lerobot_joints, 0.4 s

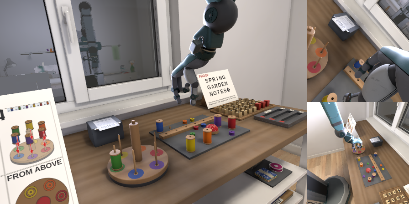R joints -12 58 117 -29 1, 524 115 180, -6 -1 -100, 98 20 -6, 23, tips 15 21 125, 15 73 125, 6 43 74. Torso joints 863. Base. Camera 97 427 323, 87 -42 -26, -45 -89 -9
{"j1.pos": -12.1, "j2.pos": 58.2, "j3.pos": 116.7, "j4.pos": -28.6, "j5.pos": 0.5, "grip.pos": 24, "thumb_x.pos": 14.7, "thumb_y.pos": 20.7, "thumb_z.pos": 124.5, "index_x.pos": 15.3, "index_y.pos": 73.4, "index_z.pos": 125.1, "middle_x.pos": 6.2, "middle_y.pos": 43.3, "middle_z.pos": 74.2, "t1.pos": 863.3, "forward.pos": 0.0, "left.pos": 0.0, "turn_left.pos": 0.0}

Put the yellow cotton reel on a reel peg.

{"j1.pos": -10.6, "j2.pos": 72.6, "j3.pos": 107.0, "j4.pos": -32.9, "j5.pos": 0.0, "grip.pos": 24, "thumb_x.pos": 14.6, "thumb_y.pos": 20.8, "thumb_z.pos": 124.5, "index_x.pos": 15.3, "index_y.pos": 73.2, "index_z.pos": 125.1, "middle_x.pos": 6.1, "middle_y.pos": 43.5, "middle_z.pos": 73.6, "t1.pos": 863.4, "forward.pos": 0.0, "left.pos": 0.0, "turn_left.pos": 0.0}
